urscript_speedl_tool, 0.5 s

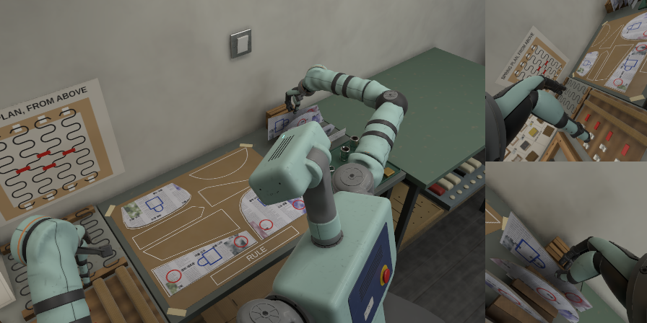R 164 871 1304, 0 100 0, -59 0 81, 10, tips 12 28 105, 18 51 106, 3 51 105. L -327 658 480, 0 100 0, 30 0 -95, 81, tips 13 10 103, 18 -89 104, 3 -90 105. Base. Camera 1800, -2 65 76, 100 3 0

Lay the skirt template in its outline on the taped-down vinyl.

speedl(in_tool([0.000, 0.001, 0.027, 0.00, 0.00, 0.00]), a=5) # right
rq_move(255) # right
set_thumb([0.000, 0.011, 0.000]) # right
set_index([0.000, -0.015, 0.001]) # right
set_middle([0.000, -0.012, 0.000]) # right
speedl(in_tool([0.000, 0.000, 0.000, 0.00, 0.00, 0.00]), a=5) # left
rq_move(0) # left
set_thumb([0.000, 0.000, 0.000]) # left
set_index([0.000, 0.000, 0.000]) # left
set_middle([0.000, 0.000, 0.000]) # left
set_base([0.000, 0.000, 0.000])
